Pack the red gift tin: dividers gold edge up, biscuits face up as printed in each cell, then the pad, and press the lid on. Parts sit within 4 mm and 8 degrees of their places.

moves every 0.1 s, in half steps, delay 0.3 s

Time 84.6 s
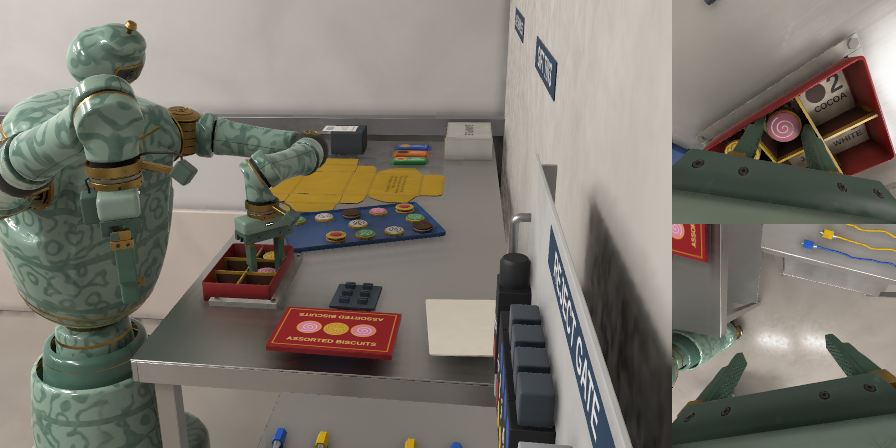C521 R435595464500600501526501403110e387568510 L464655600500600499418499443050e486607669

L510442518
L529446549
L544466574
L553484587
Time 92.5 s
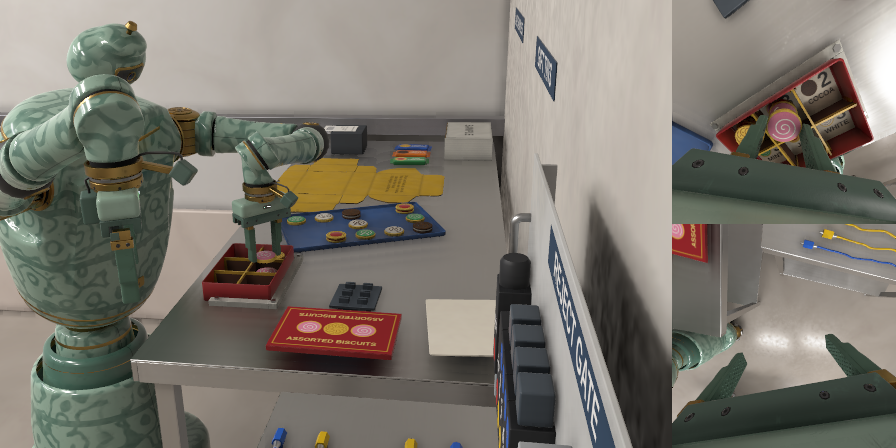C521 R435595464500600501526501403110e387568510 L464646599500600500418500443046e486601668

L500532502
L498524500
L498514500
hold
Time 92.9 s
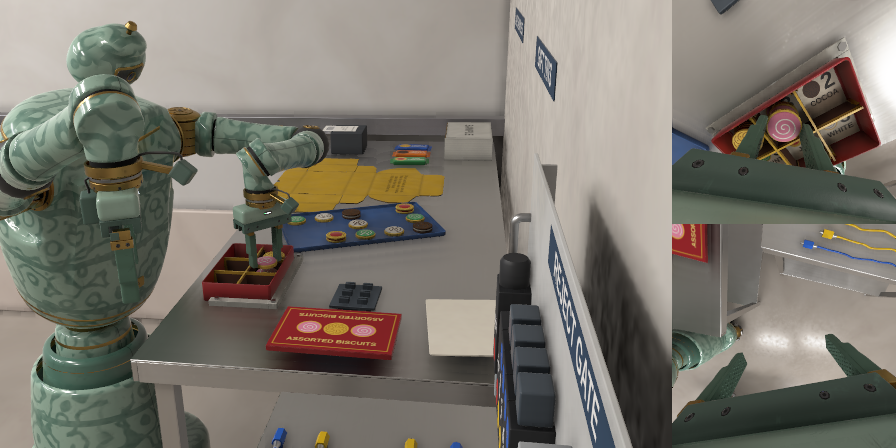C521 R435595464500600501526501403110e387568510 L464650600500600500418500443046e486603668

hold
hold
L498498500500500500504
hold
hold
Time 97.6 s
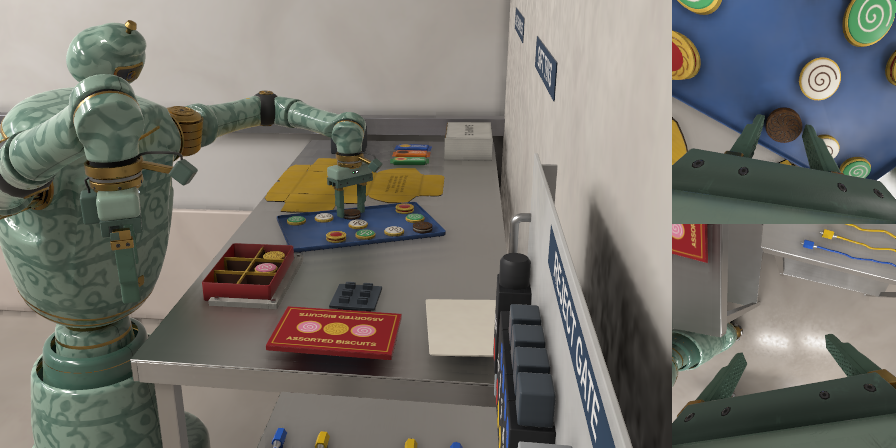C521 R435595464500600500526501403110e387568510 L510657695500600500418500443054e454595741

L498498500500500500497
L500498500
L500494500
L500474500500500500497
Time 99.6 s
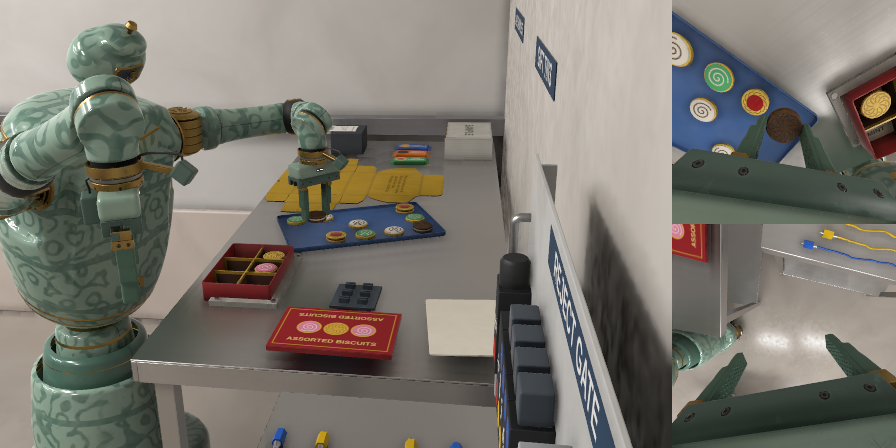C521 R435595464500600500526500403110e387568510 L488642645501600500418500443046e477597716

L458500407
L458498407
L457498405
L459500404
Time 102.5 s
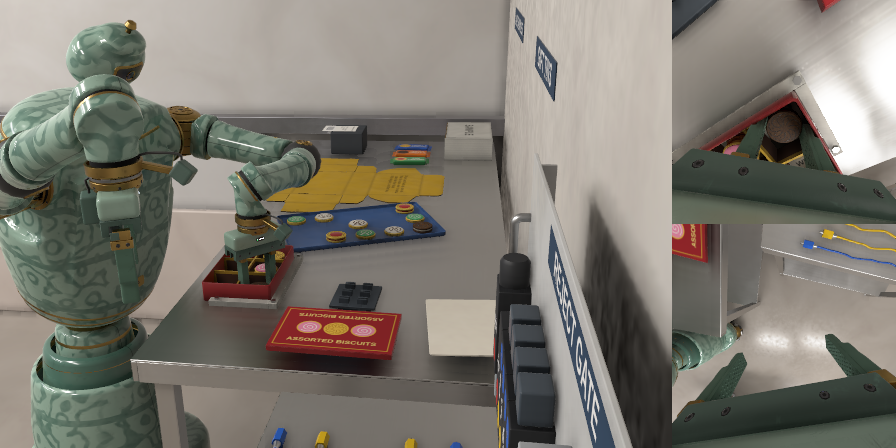C521 R435595464500600501526501403110e387568510 L461657582500600500418500443046e481608652

L498494500
L498466500
L503436505
L526434527
L551450548
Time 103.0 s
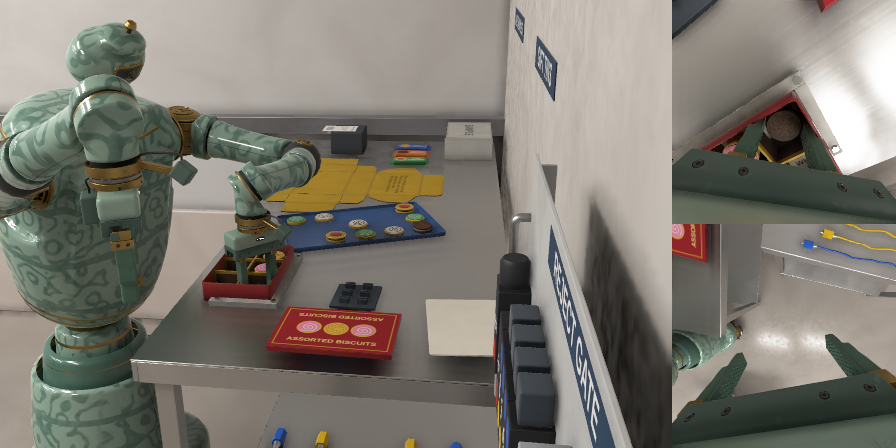C521 R435595464500600501526501403110e387568510 L461656582500600500418500443050e481608652

L571472567
L575490572e517494578
L575498572
L574500570
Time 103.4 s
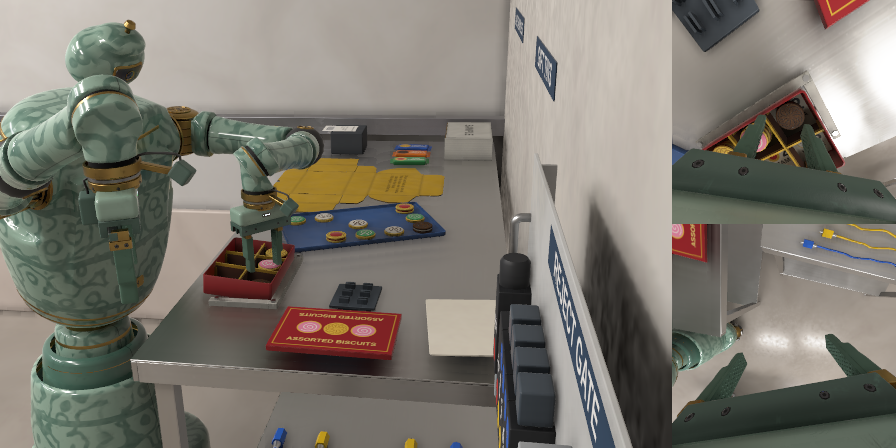C521 R435595464500600501526501403110e387568510 L466644587500600499418500443050e484600657

L577498572
L577498572
L577500572
L577500572
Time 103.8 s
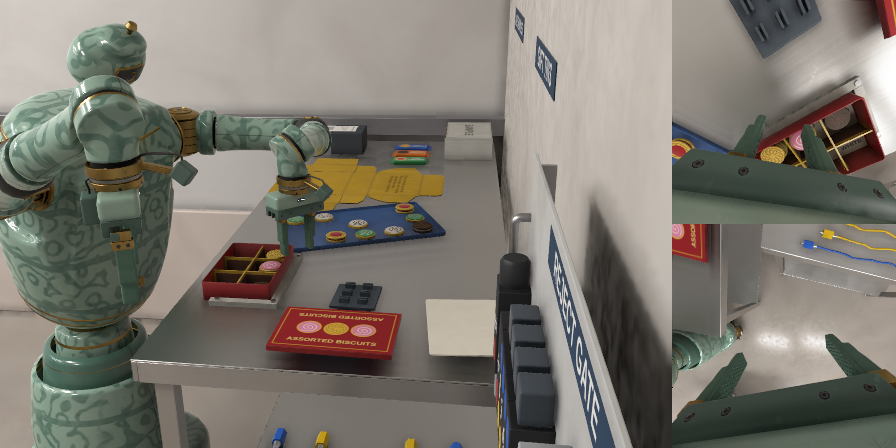C521 R435595464500600501526501403110e387568510 L483643602500600499418500443050e487598674

L575498572
L575498572
L577498572
L577500572
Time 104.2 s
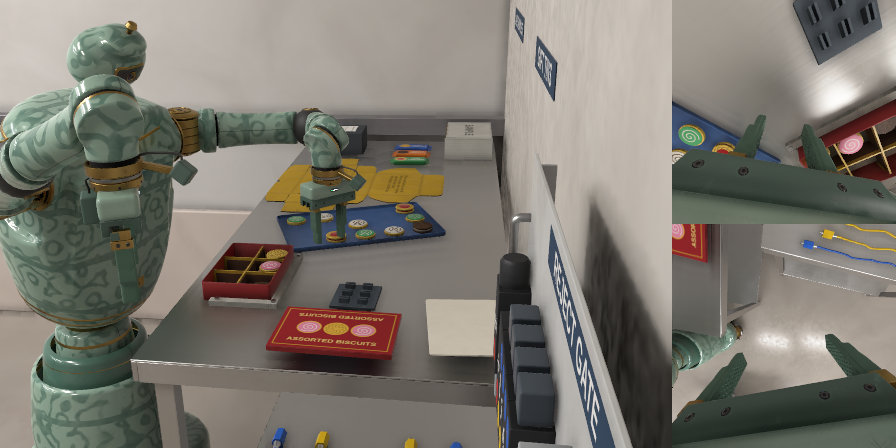C521 R435595464500600501526501403110e387568510 L499644618500600500418500443050e486596689

L576500570
L576498570498500498500
L576498570
L577500572
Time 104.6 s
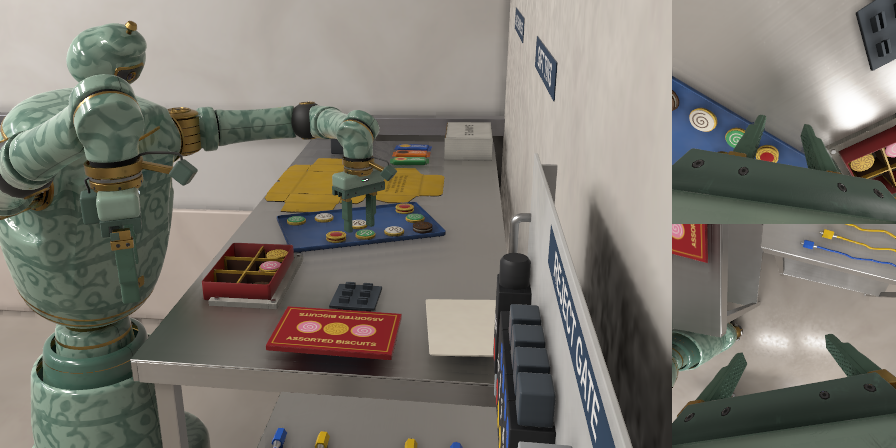C521 R435595464500600501526501403110e387568510 L516644633500600500418500443050e484595698

L579500571
L576502570
L574514568
L568526561
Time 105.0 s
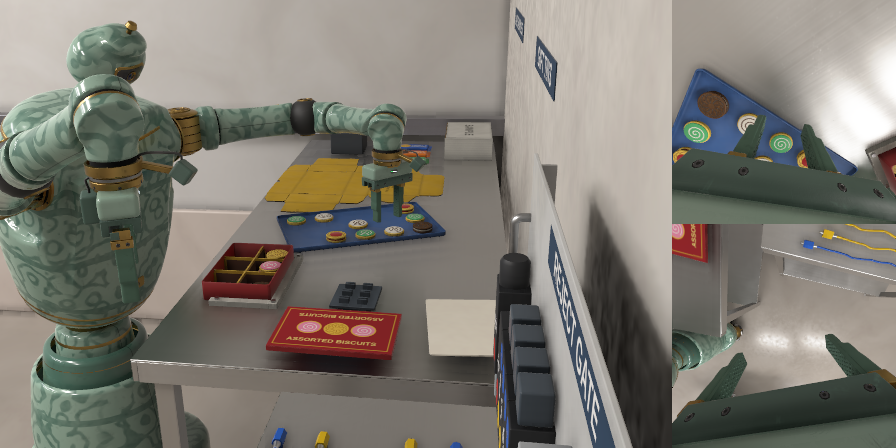C521 R435595464500600500526500403110e387568510 L533644648500600499418499443050e483593702

L555528548
L537522531
L517514515
L505510503
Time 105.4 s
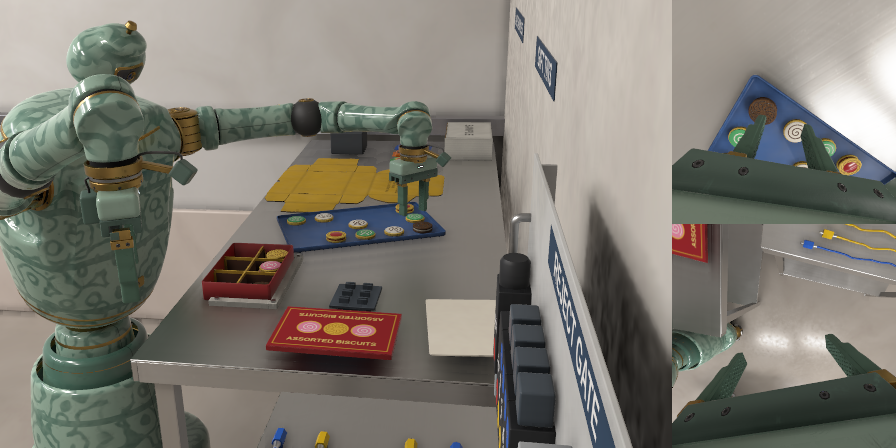C521 R435595464500600500526500403110e387568510 L548647663499600499418499443050e484593697

hold
hold
hold
hold
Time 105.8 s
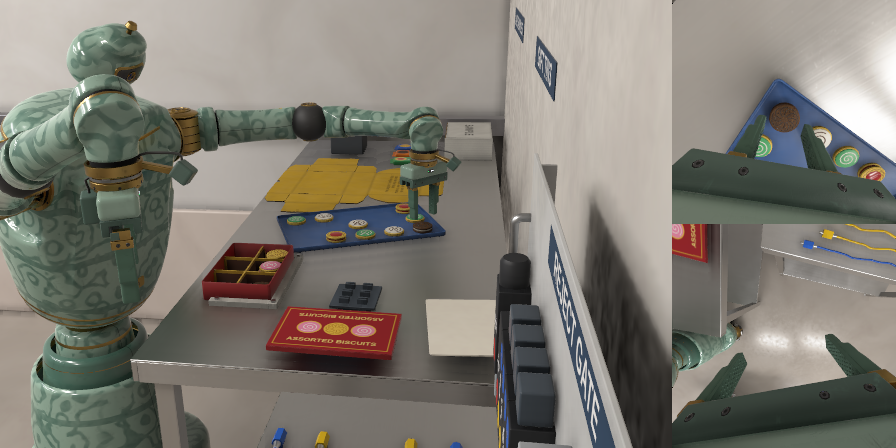C521 R435595464500600500526500403110e387568510 L553651667499600500418499443050e485595693

L498514500500498498504
L496530501
L497536503500500500500
L498530502
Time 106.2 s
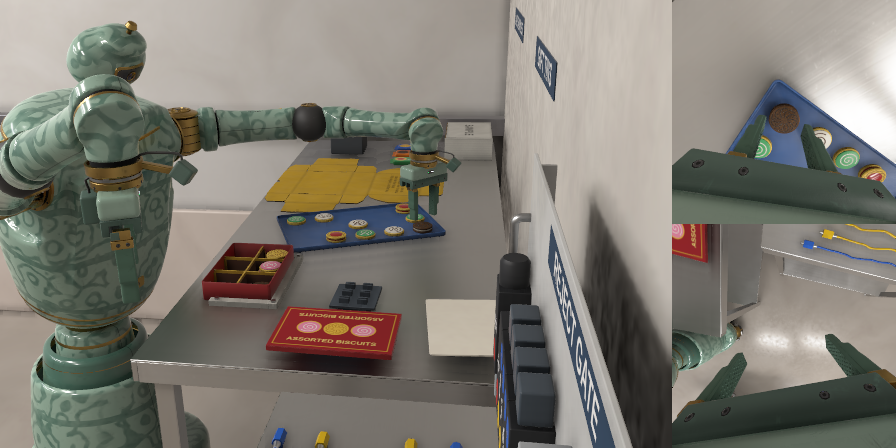C521 R435595464500600501526501403110e387568510 L553651667500600500418500443051e485595693

L500516500
L498504500
hold
hold
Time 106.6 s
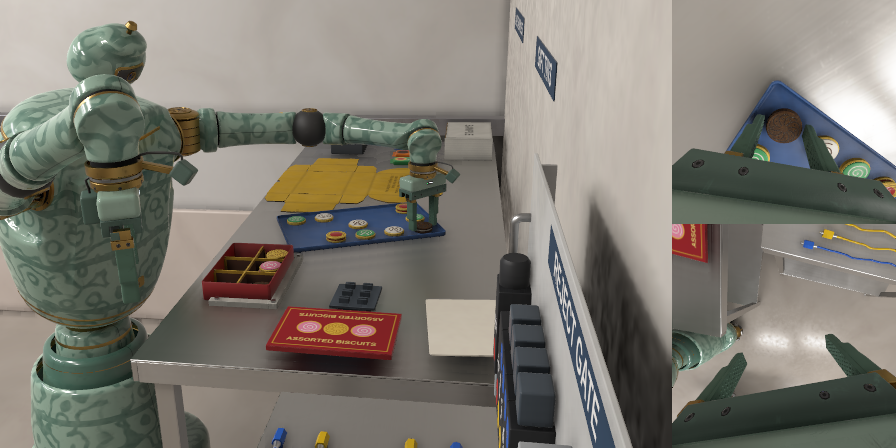C521 R435595464500600501526501403110e387568510 L553658667500600500418500443054e485598694

L500498500500500500497
hold
L498498500500500500497
hold
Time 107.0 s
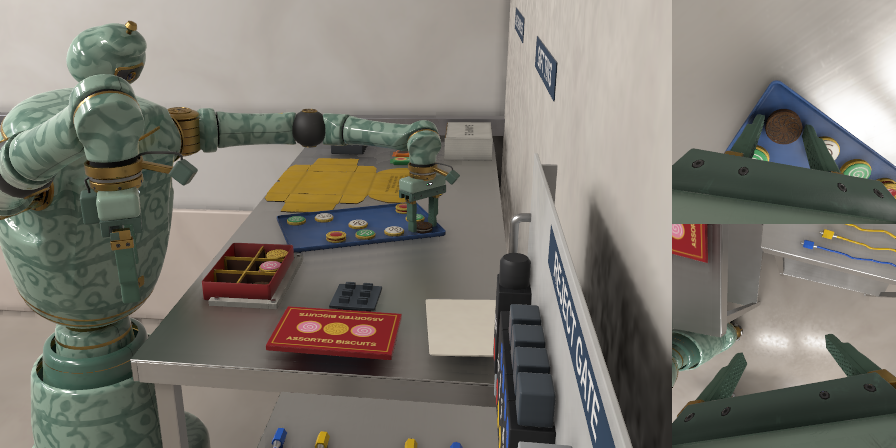C521 R435595464500600500526501403110e387568510 L553659667500600500418500443054e485599694

L500498500500500500497
hold
L498494500
L498474500500500500497
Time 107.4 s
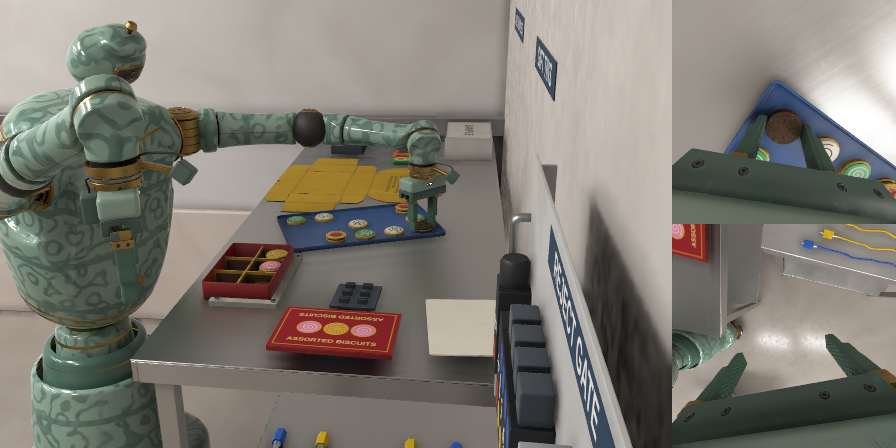C521 R435595464500600501526501403110e387568510 L553659667500600500418500443047e485599694

L496450499
L481432486
L461426470
L440448449
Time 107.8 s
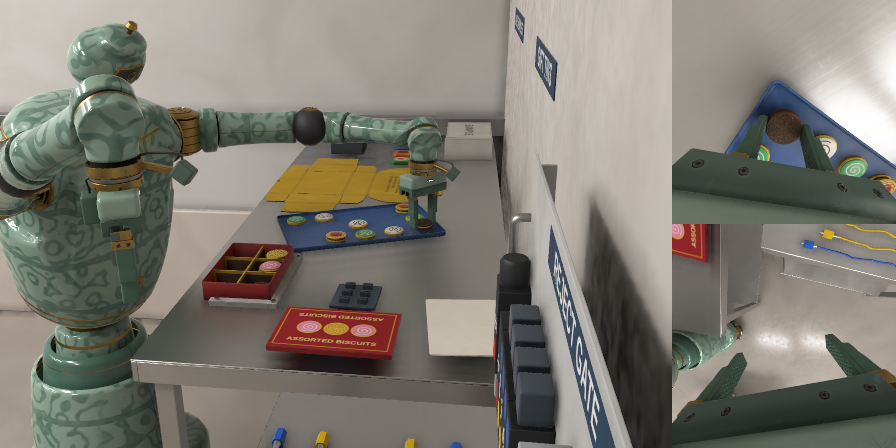C521 R435595464500600500526501403110e387568510 L553655667500600500418500443046e485598694

L427476436
L421492429
L419498427e498514509
L417500428
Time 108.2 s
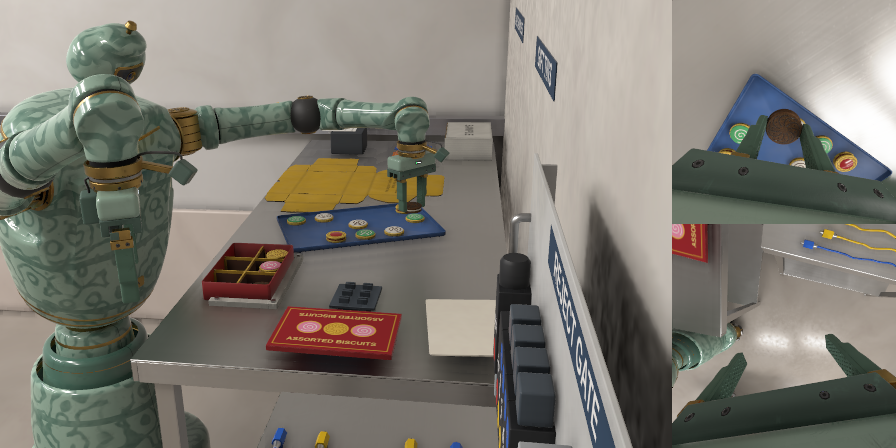C521 R435595464500600501526501403110e387568510 L544643659501600500418501443046e484592699

L417502428
L417502428
L419502427500500502500
L419500425
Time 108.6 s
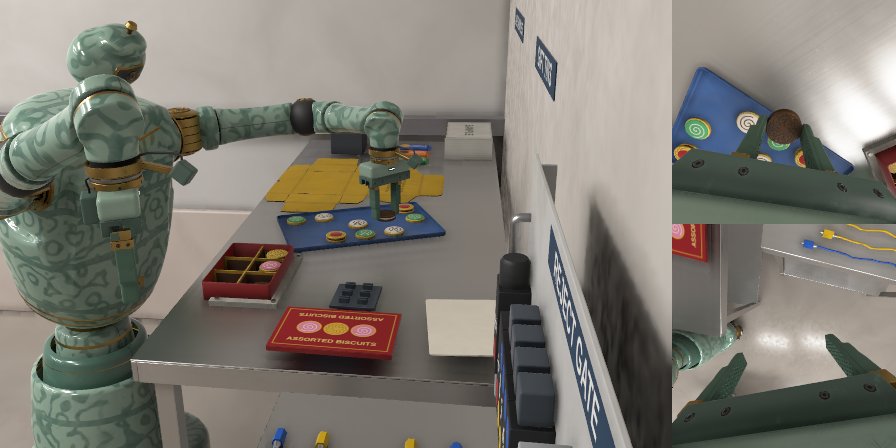C521 R435595464500600501526501403110e387568510 L527642644501600500418501443046e483593702

L419500425
L419500429
L419500429
L421500427
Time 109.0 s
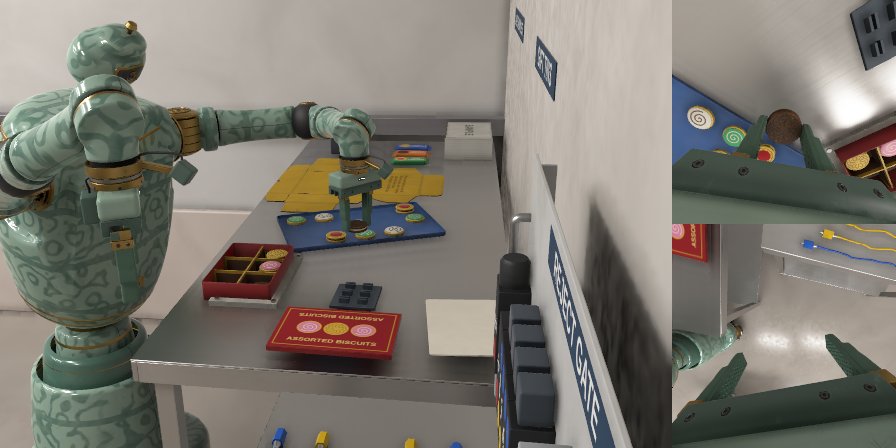C521 R435595464500600501526501403110e387568510 L510642628501600500418501442046e484595697

L421500427500502502500
L421500429
L421500429500500500500
L421500429
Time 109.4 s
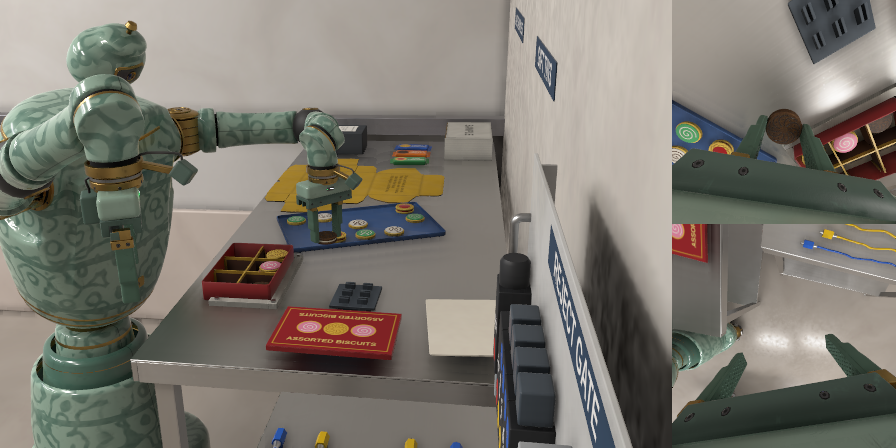C521 R435595464500600500526501403110e387568510 L494643612500600500418500442046e486596686

L421500429e491514418
L421504429
L426510432
L442512447
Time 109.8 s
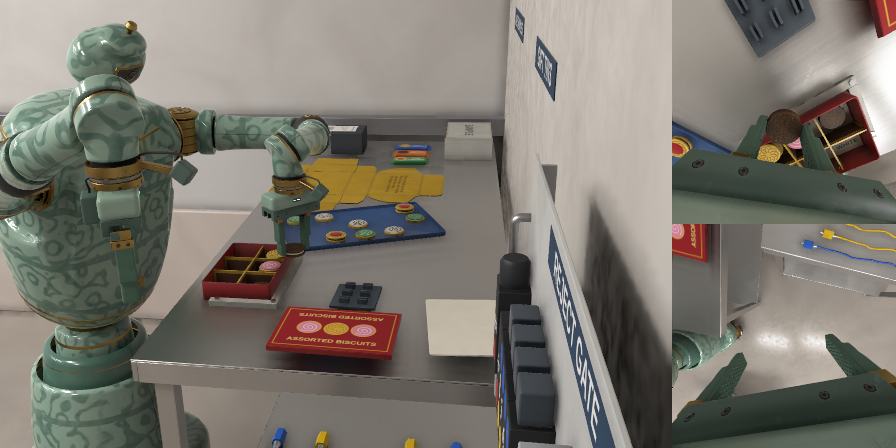C521 R435595464500600500526500403110e387568510 L477643597500600500418500443046e487597670

L457508462
L477506480
L493506495
hold
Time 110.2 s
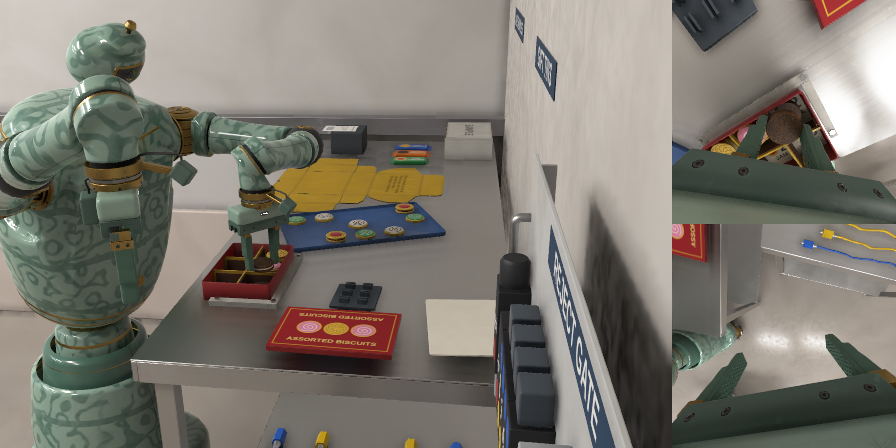C521 R435595464500600501526501403110e387568510 L464644585500600500418500443046e483600654

hold
hold
L498518502
L497536507
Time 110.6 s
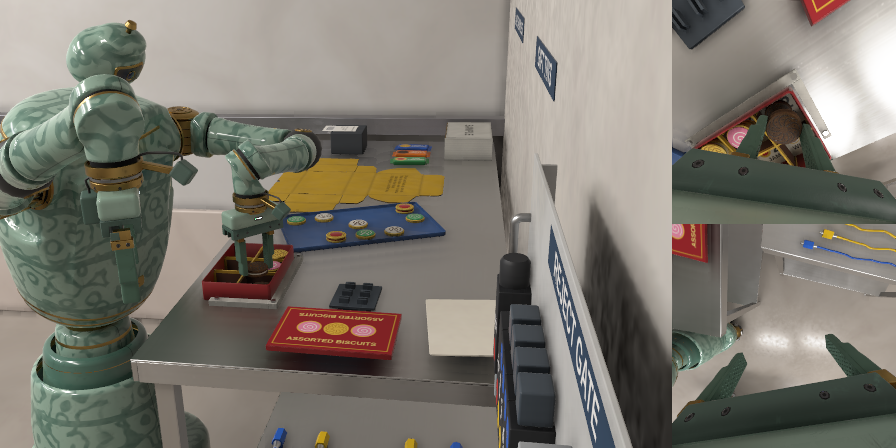C521 R435595464500600500526501403110e387568510 L461646582500600500418500443046e482601651

L499540504
L498532502
L498518500
hold
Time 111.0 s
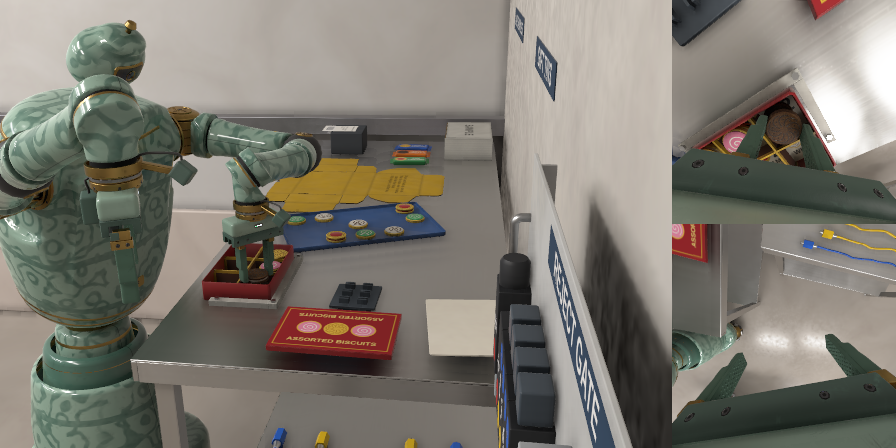C521 R435595464500600501526501403110e387568510 L461651583500600500418500443046e482604652

hold
L498498502500500500505
hold
L500494500
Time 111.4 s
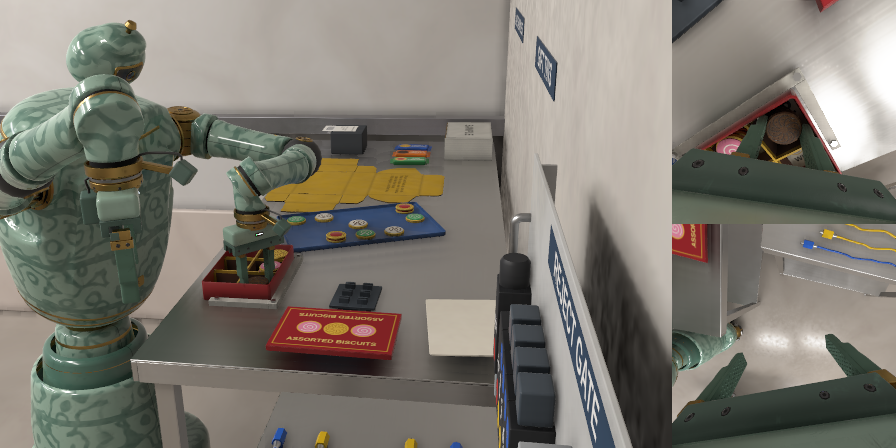C521 R435595464500600501526501403110e387568510 L461654583500600500418500443046e482606652

L500474500
L503452505
L519448533e513472530
L542456561e520478563
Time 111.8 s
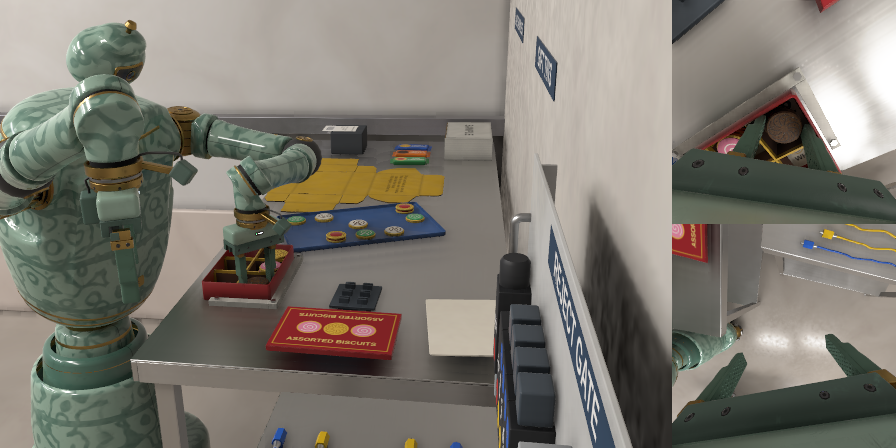C521 R435595464500600501526501403110e387568510 L461653583500600500418500443051e482606652

L558474580e520486586
L562490587
L562498589
L564500589
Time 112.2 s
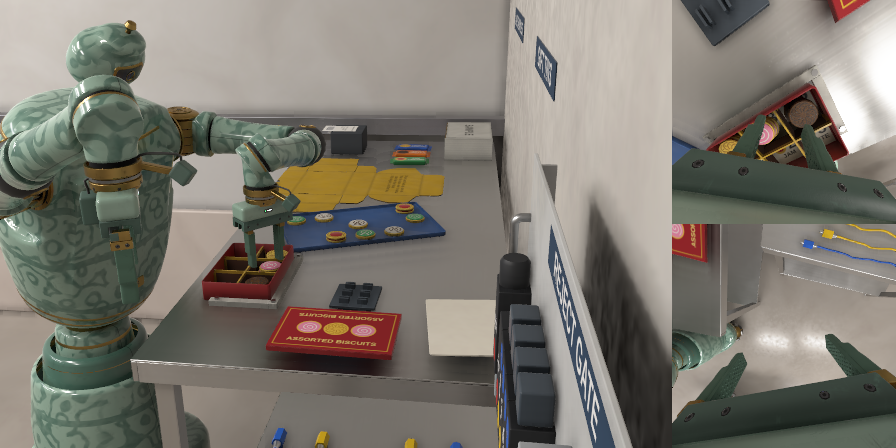C521 R435595464500600501526501403110e387568510 L467644592500600499418500443051e484601659

L564500589
L564500589
L562500589
L564500589500500500500
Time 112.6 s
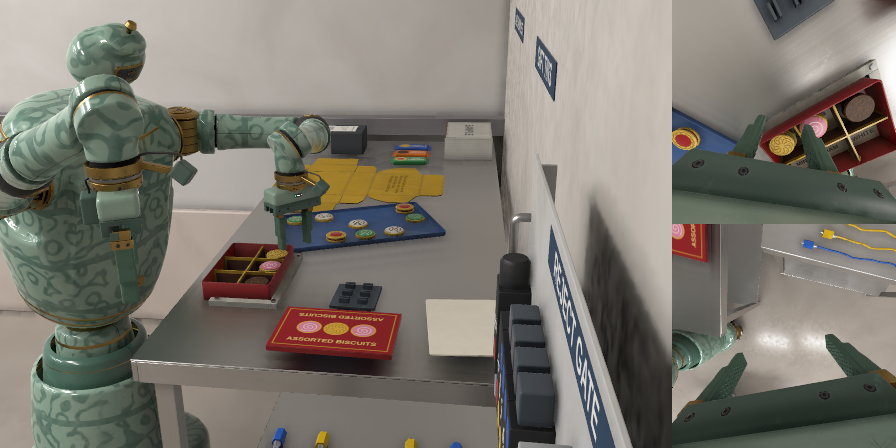C521 R435595464500600501526501403110e387568510 L481643610500600500418500443051e487599680

L563500587
L563500587
L565500586
L563502587
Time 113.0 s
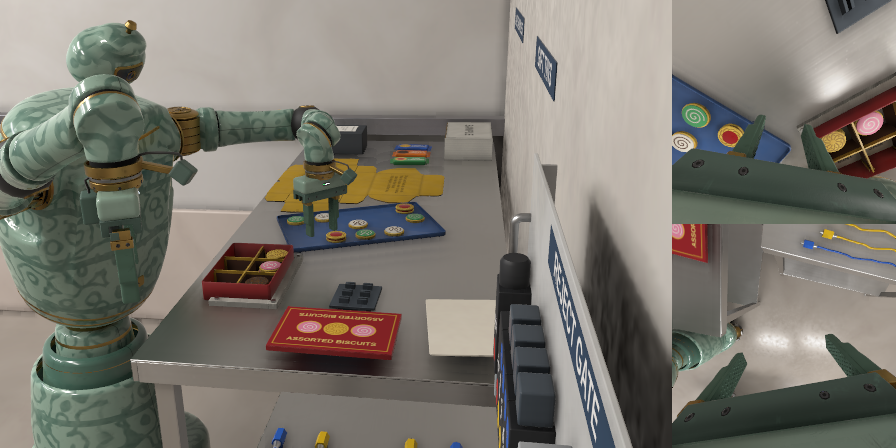C521 R435595464500600501526501403110e387568510 L495644629500600499418499443051e484597699

L561516585
L557528578
L544530560500500498500
L529526541
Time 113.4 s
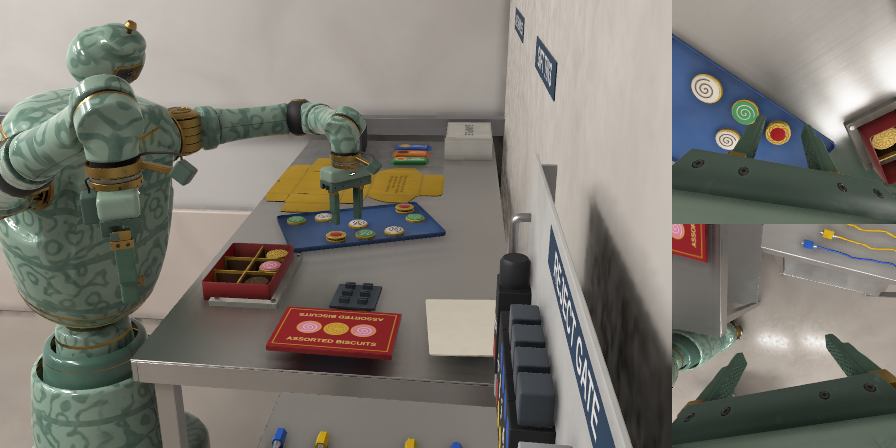C521 R435595464500600501526501403110e387568510 L509644648500600500418500443051e479596712

L515518521
L506510507500500500500
hold
hold
